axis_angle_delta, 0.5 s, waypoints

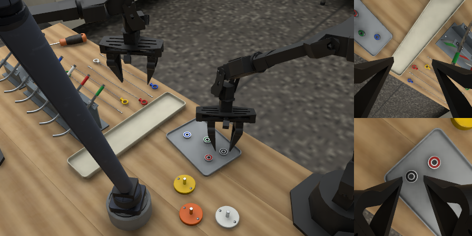R 212 -200 20, -34 -2 -94, -11 99 1, 36. L 280 41 168, -5 -1 -100, 0 100 -1, 66. Camera -386 -172 694, 71 11 -70, 15 -99 -1

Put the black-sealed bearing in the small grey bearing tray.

right position: -0.1 -0.2 4.7; rotation: 0.70 -0.67 0.22 0.6
left rotation: 0.15 -0.08 -0.99 0.1
